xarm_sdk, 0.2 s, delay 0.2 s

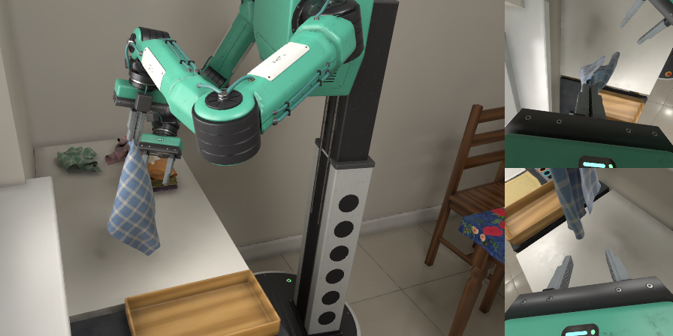R 451 55 952, 28 69 -66, 93 -36 1, 56. L 498 174 1141, 23 3 -97, -97 -12 -23, 2. Base. Camera 501 1206 1633, -24 -84 -49, -97 23 7
right.set_servo_cartesian([451.2, 54.7, 951.8, 179.1, -48.4, 69.3])
right.set_gripper_position(430)
left.set_servo_cartesian([498.4, 173.9, 1141.2, -166.7, 0.4, -83.0])
left.set_gripper_position(17)
base.move(0.0, 0.0, 0.0)

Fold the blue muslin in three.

right.set_servo_cartesian([442.1, 92.7, 957.3, 179.8, -49.9, 54.5])
left.set_servo_cartesian([498.5, 174.0, 1141.2, -166.7, 0.4, -82.9])
left.set_gripper_position(2)
